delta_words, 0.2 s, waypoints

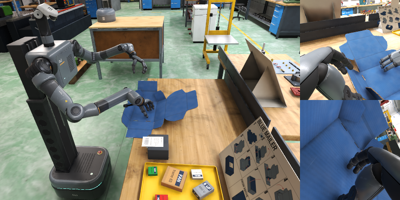R -44 822 1147, 36 93 -3, 20 -5 98, 61, tips 16 8 123, 27 85 125, 6 86 124, -16 86 121. L -110 638 1438, -8 83 -55, -98 4 20, 56, tips 17 -10 123, 27 -83 124, 6 -83 125, -16 -84 121. Base. Camera 843, -2 53 85, 100 4 0

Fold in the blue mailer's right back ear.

R left 4 down 17 near 2 tipnear 1 tipleft 1 open 7t505495501i500503500m500500500r500500500 L right 11 down 2 near 20 tipaway 3 cw 8 tipright 4 open 1t500500500i500500500m500500501r500500500
